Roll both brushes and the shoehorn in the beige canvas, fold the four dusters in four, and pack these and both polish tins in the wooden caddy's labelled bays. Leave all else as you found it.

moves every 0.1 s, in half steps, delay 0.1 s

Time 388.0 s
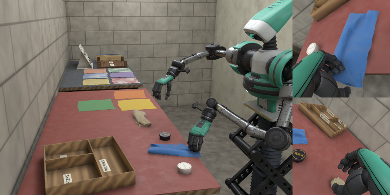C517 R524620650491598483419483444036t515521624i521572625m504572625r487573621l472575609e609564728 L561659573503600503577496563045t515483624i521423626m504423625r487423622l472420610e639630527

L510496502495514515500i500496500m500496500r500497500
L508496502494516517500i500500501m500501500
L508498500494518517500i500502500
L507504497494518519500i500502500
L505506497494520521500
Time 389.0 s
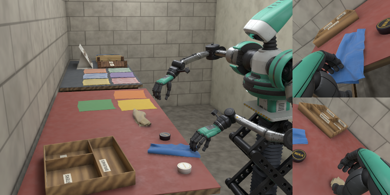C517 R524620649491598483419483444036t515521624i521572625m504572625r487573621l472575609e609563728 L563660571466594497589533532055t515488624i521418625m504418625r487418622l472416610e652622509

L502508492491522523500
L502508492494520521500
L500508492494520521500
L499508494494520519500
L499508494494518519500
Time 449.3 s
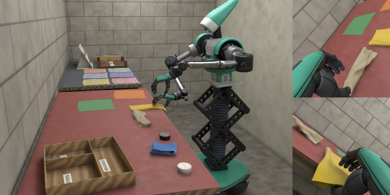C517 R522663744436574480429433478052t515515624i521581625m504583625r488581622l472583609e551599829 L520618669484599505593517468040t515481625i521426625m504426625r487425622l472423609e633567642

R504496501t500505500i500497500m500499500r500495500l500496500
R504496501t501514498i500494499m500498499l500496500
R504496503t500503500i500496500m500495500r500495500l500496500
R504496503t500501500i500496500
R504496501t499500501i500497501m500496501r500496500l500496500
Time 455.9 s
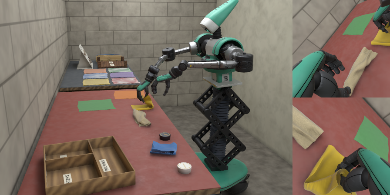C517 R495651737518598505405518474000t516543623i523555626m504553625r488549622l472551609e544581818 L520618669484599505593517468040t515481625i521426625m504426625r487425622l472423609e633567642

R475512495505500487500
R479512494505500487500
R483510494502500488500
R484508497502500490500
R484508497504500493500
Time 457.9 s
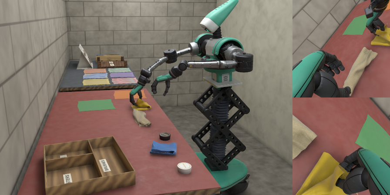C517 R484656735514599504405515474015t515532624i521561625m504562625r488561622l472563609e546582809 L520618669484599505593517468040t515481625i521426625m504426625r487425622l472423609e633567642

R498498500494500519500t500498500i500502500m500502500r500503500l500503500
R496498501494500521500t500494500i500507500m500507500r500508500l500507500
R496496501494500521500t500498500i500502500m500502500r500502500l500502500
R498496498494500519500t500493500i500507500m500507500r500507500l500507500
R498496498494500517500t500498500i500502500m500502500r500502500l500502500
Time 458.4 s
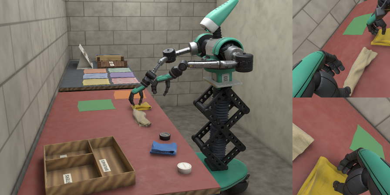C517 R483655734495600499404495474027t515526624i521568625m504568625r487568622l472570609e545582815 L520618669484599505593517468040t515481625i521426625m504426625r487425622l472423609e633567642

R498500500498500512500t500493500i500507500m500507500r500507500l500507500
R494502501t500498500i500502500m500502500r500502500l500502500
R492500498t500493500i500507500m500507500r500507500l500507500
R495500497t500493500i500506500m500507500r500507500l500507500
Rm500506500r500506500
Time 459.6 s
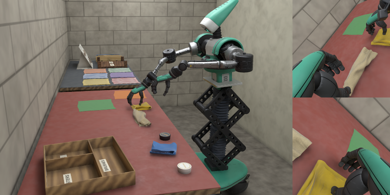C517 R481655734490599498404490474050t515515624i521579625m504579625r487580622l472582609e545582816 L520618669484599505593517468040t515481625i521426625m504426625r487425622l472423609e633567642

R500472508
R502468511e493478515 L499500504
R504466511t500503500i500497500m500497500r500497500l500498500 L500502508
R503468513i500499500m500499500r500495500l500495500 L499502516500498498500
R503472513t501511499i500495500m500497500 L497504524
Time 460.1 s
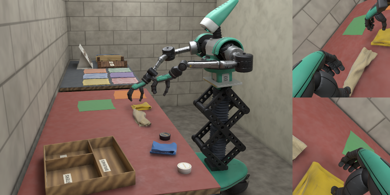C517 R482647737490599497404489474047t515516624i521578625m504578625r487578622l472581609e543577821 L520618670484599505593517469040t515481625i521426625m504426625r487425622l472423609e633568642

R503478517500498498500t500503500i500497500m500497500 L496506532500498498500
R506482522501496496500t501508499i500495500 L496508538498496498500
R510484531503494495500t500497500i500499500 L496508542499496496500
R516484540503494495500 L494508548499496496500
R521484547501494494500e501482553 L494510552499494496500
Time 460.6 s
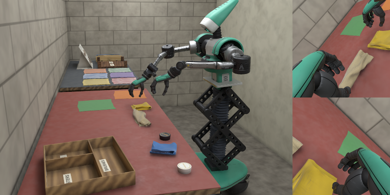C517 R484641743493600499405493471037t515522624i521573625m504575625r487575622l472577609e543574830 L519620680487599504595514472040t515481625i521426625m504426625r487425622l472423609e628571642

R522484551501494494500i500501500e504480558 L495512556499494496500
R525486556501496494500e508484561 L494512558499494496500
R528486561501496494500e512486564 L492512560499494496500
R530486563503494495500e517486567 L492514562499494494500
R530488563e520486563 L493514564499494494500
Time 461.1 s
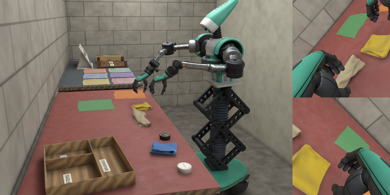C517 R491637758497600499406497466040t515519624i521574625m504575625r487575622l472577609e546570847 L518624695491600503597509477040t515481625i521426625m504426625r487425622l472423609e618578645

R530488563501496496500 L493514564499492494500
R530490563501496494500 L493514564499492494500e451520519
R531490559501496494500 L493514564499494496500e450520523
R529490557503496496500 L492512562499494496500
R526492552 L492512558499494496500
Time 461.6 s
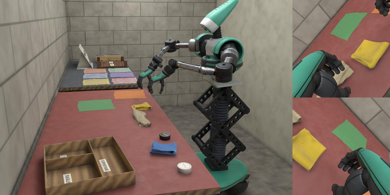C517 R500635775501600500407501463040t515519624i521574625m504575625r487575622l472577609e554567864 L516628713497600501599503483040t515481625i521426625m504426625r487425622l472423609e604585651

R523492548501498496500 L493512556499494496500
R521494539501498496500 L495512552499494496500
R516494532 L494510548499494496500
R512496523 L495508544501496496500
R507498516500498498500 L496508538501496496500
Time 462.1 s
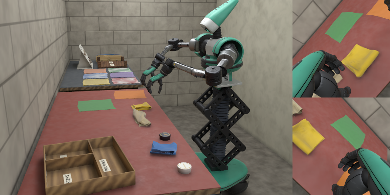C517 R505633786503600501408503461040t515519624i521574625m504575625r487575622l472577609e560566873 L515631727501600500599499489040t515481625i521426625m504426625r487425622l472423609e594590659

L496508532
L497506526498498498500
L499504516
L500502510
hold
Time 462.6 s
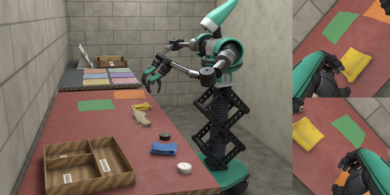C517 R506633788503600501408504460040t515519624i521574625m504575625r487575622l472577609e561566874 L514632734504600500600496491040t515481625i521426625m504426625r487425622l472423609e589592664

L500500502
hold
hold
hold
B500495500
B501486500
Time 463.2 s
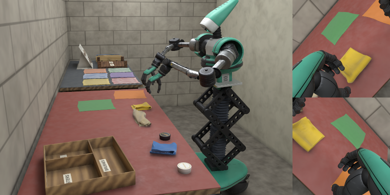C517 R506633788503600501408504460040t515519624i521574625m504575625r487575622l472577609e561566874 L514632735503600500600497491040t515481625i521426625m504426625r487425622l472423609e589592665

L501498504500498500500 B501475500
B501465500
B502456500
B502450500
B502446500
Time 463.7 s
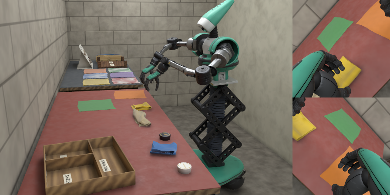C517 R502633808503600501408504460040t515519624i521574625m504575625r487575622l472577609e557566894 L510632755503600500600497492040t515481625i521426625m504426625r487425622l472423609e585592684

L500500500 B502444500
B503443500
B503444500
B502447500
B502452500
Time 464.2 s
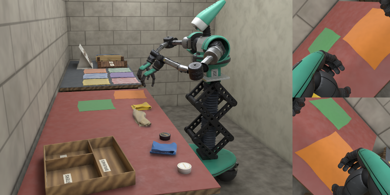C517 R495633838503600501408504460040t515519624i521574625m504575625r487575622l472577609e551566924 L503632785504600500600496492040t515481625i521426625m504426625r487425622l472423609e579592714

B502459500
B501467500
B501476500
B501486500
hold
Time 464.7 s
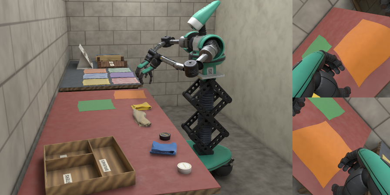C517 R492633854503600501408503460040t515519624i521574625m504575625r487575622l472577609e547566940 L500632802504600500600496492040t515481625i521426625m504426625r487425622l472423609e575592730

hold
hold
hold
hold
R499504504 L499504504
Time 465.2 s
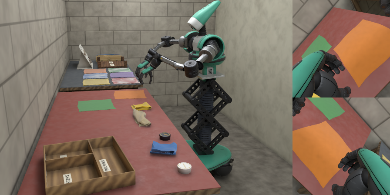C517 R492633854503600501408504460040t515519624i521574625m504575625r487575622l472577609e547566940 L500632801503600500600497492040t515481625i521426625m504426625r487425622l472423609e575592730

R500510500 L500510500
R502516498 L500516498
R502522500 L500524500
R502530502500500498500 L500530502500500498500
R502536502 L499536504
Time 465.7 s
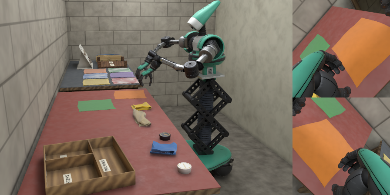C517 R492638854504600501408504460040t515519624i521574625m504575625r487575622l472577609e547568939 L500638801504600500600496492040t515481625i521426625m504426625r487425622l472423609e576594731

R502538502 L497540504498500498500
R504542501500500498500 L498542502
R504542501 L500542500
R502542502 L500542500500500498500
R502538502 L500538502
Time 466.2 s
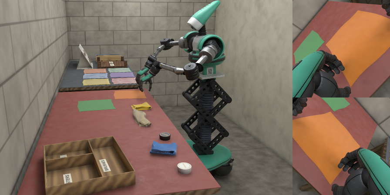C517 R493649854505600502408506460040t515519624i521574625m504575625r487575622l472577609e546573938 L500649802506600500599494492040t515481625i521426625m504426625r487425622l472423609e577598733

R502536502500500498500e495508493 L499536504
R502532502e494506491 L500532502500500500500
R502526500 L500528500
R502520500 L500520502500500498500
R502512500 L500512502
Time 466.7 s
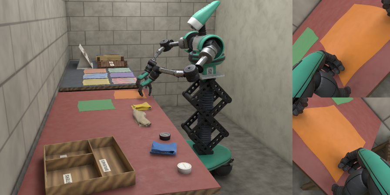C517 R494658855506600502408507460040t515519624i521574625m504575625r487575622l472577609e545575936 L500658802507600500599493492040t515481625i521426625m504426625r487425622l472423609e577601735

L500504500
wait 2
R500500500
hold
L500500500
R500502500 L500502500
L500504500
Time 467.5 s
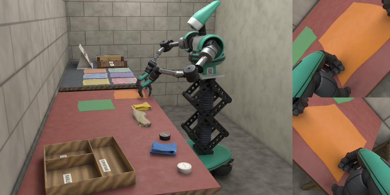C517 R493658855506600502408506460040t515519624i521574625m504575625r487575622l472577609e545576936 L500658802507600500599493492040t515481625i521426625m504426625r487425622l472423609e577602735

R502504500 L500504500
L500504500
R500504500 L502504500
hold
R500502500 L500504500
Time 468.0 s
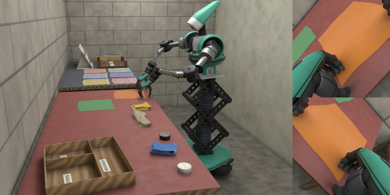C517 R494660855506600502408507460040t515519624i521574625m504575625r487575622l472577609e545576936 L500659802507600500599493492040t515481625i521426625m504426625r487425622l472423609e577602735

L500504500
Lm500499500
R500500500
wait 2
R502502500 L504504501m500499501
R504502503 L506504501i500500501
R507504506 L511504504i500500501m500499501
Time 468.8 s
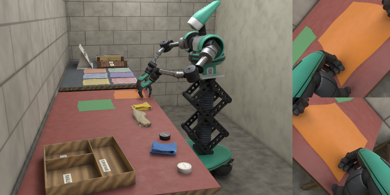C517 R494660855506600502408506460040t515519624i521574625m504575625r487575622l472577609e546577936 L500659802507600500599493492040t515481625i521425625m504425625r487425622l472423609e578602735

R511504508 L517504508
R514504509502500498500 L520504510
R518502510 L522504511498500498500
R520502510 L524504511
R520504512m500499500 L526504511
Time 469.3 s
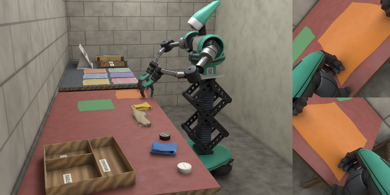C517 R498660857506600503408507460041t515519624i521575625m504575625r487575622l472577609e548577939 L505659805506600499599493492041t515481625i521425626m504425626r487425622l472423609e579603735

R520502512 L528504512
R522502513 L528504512i500501499m500501499
R522502513m501499501 L528504514
R522502513 L528502514i500501499
R520504512i501499501 L526502511i500501500
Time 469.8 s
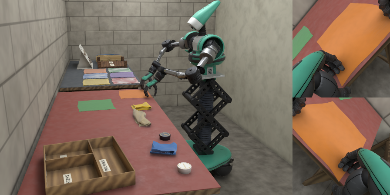C517 R503660861506600503408507460040t515519624i521574625m505574626r487575622l472577609e551576943 L512659808507600499599493492040t515481625i521426625m504426625r487425622l472423609e581605734

R518504510 L524502511
R514502509i500499500m499500500 L519502508
R513504509i500500499 L515502507
R509504506 L511504504
R507502504i500501500 L507504504
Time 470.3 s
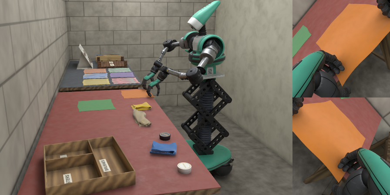C517 R506660863506600503408507460040t515519624i521574625m504574625r487575622l472577609e554576945 L517659810507600499599493492040t515481625i521426625m504426625r487425622l472423609e582606734

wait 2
L502504500
hold
R500502502500500500500t500497500i500504500m500504500r500503500l500503500 L502502500t500503500i501497501m500497501r500497500l500497500
R504498503499500504500t500492501i500509500m500510500r500507500l500507500 L506500499499500504500t500508500i501491501m500492501r500492500l500493500
R507494504496500509500i500510500m500511500r500507500 L508498500500500510500i501490500
R508492502493502515500 L508496500501500515500i500491500m500494500l500495500
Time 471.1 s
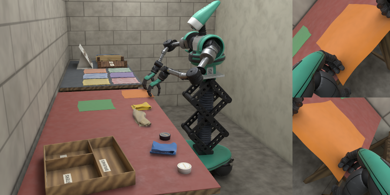C517 R507660863504600502408505460051t515514624i521580625m504580625r487580622l472582609e556576946 L518659810504600499600496492049t515485625i521421626m504421626r487420622l472418610e584606733

R508492502492502517500i500501500m500501500 L508494500500500518500i500497500
R506496501492500519500i500498500m500498500 L508496500500500520500i499501500m500500499
R504500503492500521500m500497500 L506500499502500521500i500503500
R504504501492502521500 L502504498501498523500
R502506500491502523500 L502508498501498525500
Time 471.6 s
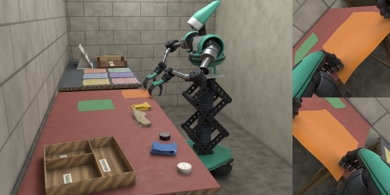C517 R508659863487599495409486461056t515511625i521582625m504582625r487582622l472584609e561579950 L519659810486599500599514493056t515489625i521417626m504418625r487418622l472415610e590608731

R500508498489500524500 L502510500501500525500
R500510498489500524500 L500510500501500527500
R500510500491502525500 L500508500501498527500e518510500
R500508498491502525500 L500510500501500525500
R498508498489500522500 L498510500501500525500
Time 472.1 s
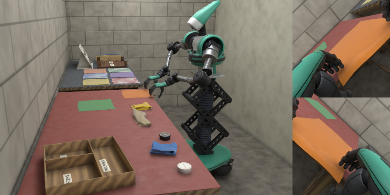C517 R508661863465593487414462465056t515511625i521582625m504582625r487582622l472584609e565585950 L518661810463593501593537494056t515489625i521418626m504418625r487418622l472415610e596611731

R498508498489500522500 L500510500501500525500
R498508500491502523500e498520491 L498508502503498525500
R498508498491502523500e494518489 L498508500501498523500
R496508497492500521500 L498508500500500520500
R498506498492500517500 L498506502500500518500
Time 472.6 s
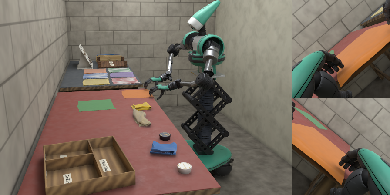C517 R507663862446582479424442470056t515511625i521582625m504582625r487582622l472584609e565590948 L517663810443582502582557495056t515489625i521418626m504418625r487418622l472415610e600615733

R498506498493500515500 L498506500501500516500
R496504497496502511500t500502500i500497500m500498500r500498500l500498500 L496504499501500515500t500497500i500502500m500502501r500503500l500502500
R495502497498502508500t500503500i500498500m500499500 L494502501t500496500m500500501l500503500
R491498496t500510499i500495500m500497500r500495500l500496500 L490498500t501489499i499505499m500503500r500505500l500505500
R488496498500500500500t500503500i500497500m500496500 L488494500t500497500m500504500l500502500
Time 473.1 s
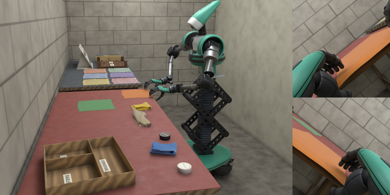C517 R505663861437574476431433473052t515513625i521580625m504581625r487581622l472582609e564593946 L515664811434575503575566496051t515486625i521420626m504419626r487420622l472418610e601616734

R489496496t500503500i500497500m500498500r500495500l500496500 L488496500t500495499i500504499r500504500l500505500
R493496496t501510498i500493499m500495499 L492496500t499500500i500501500l500501500
R496494497t500504500i500495500m500496500r500496500l501496500 L496496501t500497500i500504501m500505500r500505500l500503500
Rt500502500m500495500r500497500l501496500 L498496500m500505500l501503500
R502496500t499500500m500500501r500495500l500495500 L500496500t500497500i500504500m500505500r500505500
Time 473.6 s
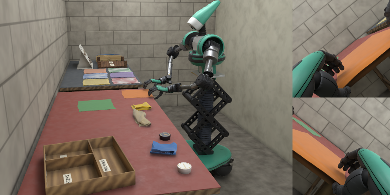C517 R503662860438574476431433473036t516523624i521572625m504574625r487574622l472576609e564593946 L513663811434575503575566496039t515480624i521425626m504425626r487426622l472422610e600616734

R502496502t500510498i500495499m500498499r500495500l500495500 L502496500t500499500m500501500r500504500l500504500
R502496502t500503500i500495500m500496500r500496500l500497500 L504496501t500494499i500504499m500502499r500505500l500507500
R502496500t500502501m500495500r500497500l500497500 L504496501t500499500i500502500m500503500r500503500l500500499
R502496500t500500501i500497500r500496500l500496500 L502496498t500497500i500504500m500505500r500504500l500503500
R502496502t500503500i500497500m500495500l500496500 L502496498t500498500i500504500l500504500
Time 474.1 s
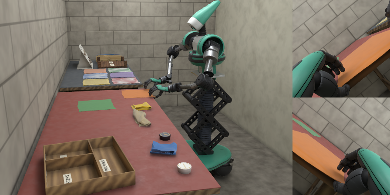C517 R504661860438574476431433473027t515526624i521567625m504569625r487568622l472570609e564592947 L513662811434575503575566496030t515476624i521430625m504430625r487433622l473428609e600616734

Rt500504500i500496500m500495500r500495500l500495500 Lt500497500i500504500m500505500r500505500
R504498501t500504500i500496500m500495500 L502498500t500497500i500504500m500505500l500505500
R504496501t500503500i500496500m500495500r500495500l500495500 L504496499t500495500i500504500m500505500r500505500l500506500
R504496501t500504500i500496500m500495500 L504496499t500497500i500504500m500505500
R504496501t500503499i500499500m500499500r500496500l500496500 L504496501t500495500i500504500m500505500r500504500l500506500
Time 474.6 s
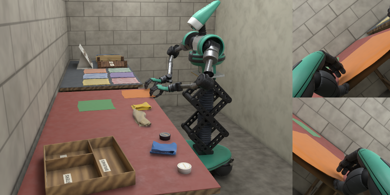C517 R504661861438574476431433473016t515531624i521562625m504562625r487561622l472563609e565592947 L514661810434575503575566496019t515471624i521437625m504438625r487439622l472436610e600616733

Rt501511497i500495499m500498499r500496500l500496500 Li500504500m500505500
R502498500t500503500i500496500m500496500r500498500l500498500 L502498500i500504500m500503500
R502498500t499501501r500496500l500496500 L502498498t500497500i500504500m500504500r500504500l500503500
R502498500t499499502i500497501m500496501r500494500l500494500 Lt500497500i500505500m500505500r500506500l500506500
Rt499502501i500496500m500495500 L502498500t500497500i500505500m500505500r500506500l500506500
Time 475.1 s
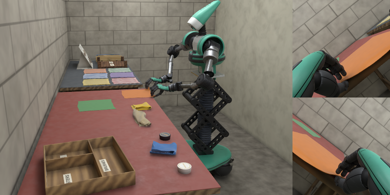C517 R505660861438574476431433473005t515537624i521557625m504557625r487556622l472558609e565592948 L515660810434575503575566496008t516466624i521443625m504444626r487444622l472442610e601615733

Rt500504500i500495500m500495500r500494500l501494500 Lt499496501i500505500m500506500r500506499l501506500
Rt500506500i500494500m500494500r500494500l501495500 Li500505500m500506500r500506499l501506500
Rt500506500i500495499m500495500 Lt500495500i500505499
Rt500507499i500494498m500494499 Lt500493500i500506499
Ri500496499m500497498 Lt500492499m500502499
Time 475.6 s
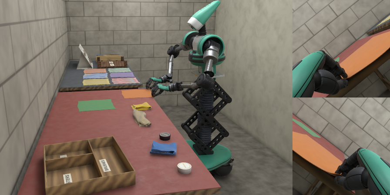C517 R505660861438574476431433473000t515539626i521552626m504551627r487547622l473550610e565592948 L515660811434575503575566496000t515463625i521449626m504451626r487453621l473451610e601615733

Rt501516494i499491497m501495497 Lt500492499
Rt503526489i498486495m501492496 Lt501486495i499507497m500505497
Rt503529486i498484493m501491495 Lt502477490i499512495m501508496
Lt503470486i498516493m501509495
hold
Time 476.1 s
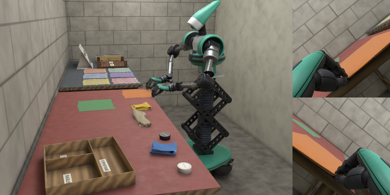C517 R505660861438574476431433473000t513541625i518551626m504551626r487547622l473549610e565592948 L515660811434575503575566496000t516459625i522449626m504452626r487453621l473452610e601616733

Rm501491496
Lt502474488i495513494
hold
Li494514494
hold
Rt505529487
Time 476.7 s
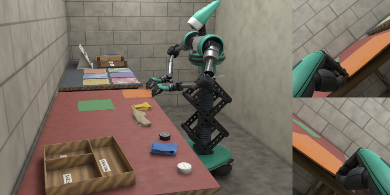C517 R505660861438574476431433473000t513540625i517551626m504550626r487547622l473549610e565592948 L515660811434575503575566496000t516457624i524450626m502453625r487453621l473452610e601615733

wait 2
R498496502500500498500 L498498500
R496490501500498498500 L496492499500500498500
R494484499501498496500 L493486496501502496500
R492480498501498494500 L491480496501502494500t502474488e488486487
R488476500504496493500 L489476496501502494500
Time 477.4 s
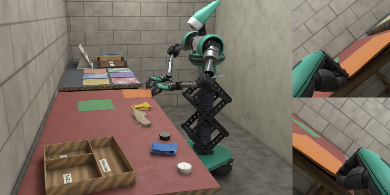C517 R504658861440576476429435472000t513540625i517551626m504550626r487547622l473549610e565589949 L514658810436576504576564496000t516457624i524451625m502454625r487453621l473452610e599614732

R486474499504496493500 L487474495500504492500
R486474499502496490500 L484472497502504492500
R486474497502496490500 L484472497502504492500
R482474496504496489500 L481472494500502488500
R478472496505498485500 L477474493501502484500
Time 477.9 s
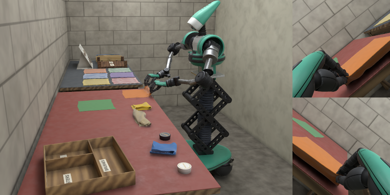C517 R501651860447581476425442468000t513540625i517551626m504550626r487547622l473549610e565584951 L510652810442581506581558494000t516456624i524450625m502454625r487453621l473452610e596610729

R472472496506498483500 L473474494502502482500
R468474496506498483500 L469474494502502482500
R467476493506498483500e479474494 L465474493502502482500
R467478493504498480500 L465478493502500480500
R467482493506500479500 L465480493502500478500
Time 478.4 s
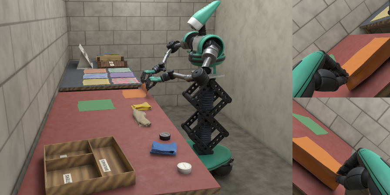C517 R493645859462590479418456464000t513540625i517551626m504550626r487547622l473549610e561578950 L502645808457590508590544493000t516456624i524450626m502454625r487453621l473452610e589604728

R469486494506500479500 L465484493500500478500
R467488493507498477500 L463486492500502478500e460472506
R467488493507498477500 L465488493500502478500
R467490493507500477500 L465490493502500478500
R469494494507500477500 L465494493503500476500
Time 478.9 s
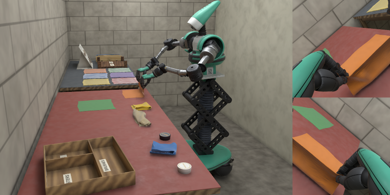C517 R485642857482597484411476461000t513541625i517552626m504550626r487547622l473549610e553572945 L493642807477597509597524492000t516456624i525450626m502454625r487453621l473452610e579598731

R471502492506500479500 L467500493500500478500
R471508492506500479500 L469506494500500480500
R471514494506500479500e465482462 L471514494500500478500
R473520494508500479500 L471520494500500478500
R473522492508500481500 L471520494500500480500
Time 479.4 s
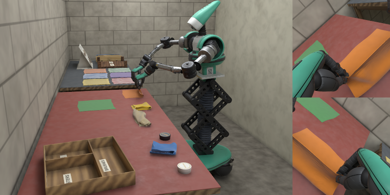C517 R477644855502599490408497460000t513541625i517552626m504551626r487547622l473549610e543567935 L485644805498599510600503492000t516456624i525450626m502454625r487453621l473452610e570595737

R473522492506500481500 L471520494502500480500
R473520494506500481500 L472520496502500482500
R473518494506500483500 L470520496499500484500
R473518492505500485500 L471518494499500484500
R473518492507500485500 L471518494499500484500
